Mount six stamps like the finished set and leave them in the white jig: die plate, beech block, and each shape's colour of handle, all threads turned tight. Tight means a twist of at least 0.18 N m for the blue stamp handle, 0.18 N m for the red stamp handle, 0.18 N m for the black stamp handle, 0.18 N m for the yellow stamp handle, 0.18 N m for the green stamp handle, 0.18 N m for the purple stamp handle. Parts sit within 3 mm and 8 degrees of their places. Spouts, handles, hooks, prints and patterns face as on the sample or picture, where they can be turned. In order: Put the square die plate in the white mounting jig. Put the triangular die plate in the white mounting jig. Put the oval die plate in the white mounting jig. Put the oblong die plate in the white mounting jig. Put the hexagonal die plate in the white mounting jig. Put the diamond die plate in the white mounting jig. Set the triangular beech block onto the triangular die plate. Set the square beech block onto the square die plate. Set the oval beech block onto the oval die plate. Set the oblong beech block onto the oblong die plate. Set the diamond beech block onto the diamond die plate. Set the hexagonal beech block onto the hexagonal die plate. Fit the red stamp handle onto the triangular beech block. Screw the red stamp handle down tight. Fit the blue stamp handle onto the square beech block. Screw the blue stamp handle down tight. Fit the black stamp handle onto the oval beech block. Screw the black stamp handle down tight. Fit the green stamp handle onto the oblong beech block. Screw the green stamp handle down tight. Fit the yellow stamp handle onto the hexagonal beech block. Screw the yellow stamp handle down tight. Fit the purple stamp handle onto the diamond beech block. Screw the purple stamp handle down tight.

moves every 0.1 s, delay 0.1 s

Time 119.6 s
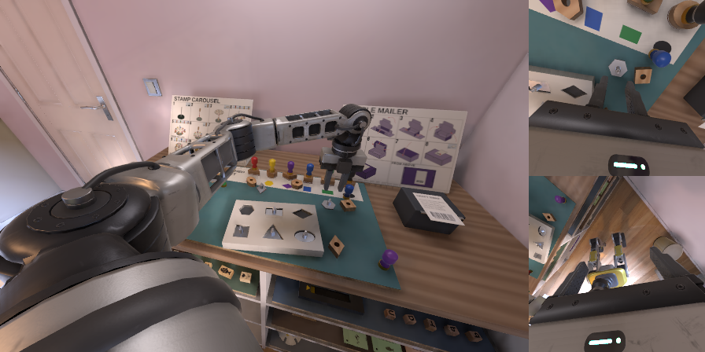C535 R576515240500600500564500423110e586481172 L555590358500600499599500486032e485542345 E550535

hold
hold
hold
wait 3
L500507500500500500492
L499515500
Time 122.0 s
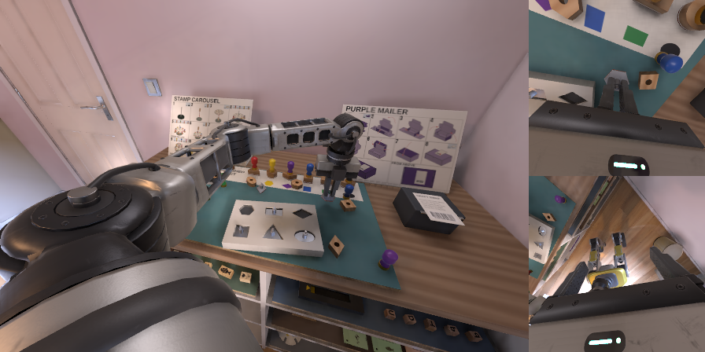C535 R576515240500600500564500423110e586481171 L550591357500600500599500486011e476543346 E550535

L436492490
L434498489499499500500
L434501488499499501500
L434501489
L434502489499499501500
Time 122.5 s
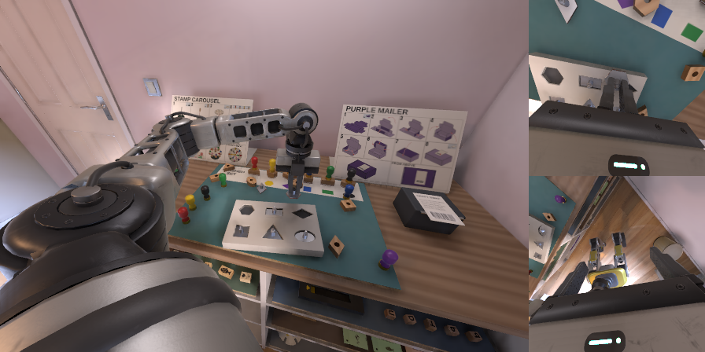C535 R576515240500600500564500423110e587481171 L516587352501600500599500488011e441540343 E550535

L436504489
L445511490500499500500
L458518492
L476518496
L491514499
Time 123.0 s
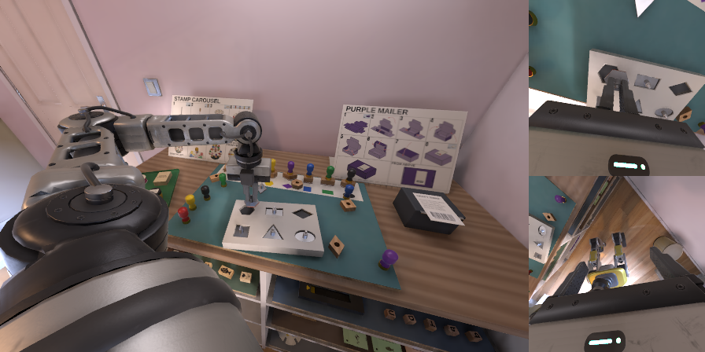C535 R576515240500600500564500423110e587481172 L488593347500600500599500489011e418533329 E550535

L499508500
L500503500
hold
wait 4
L500501500
L500503500
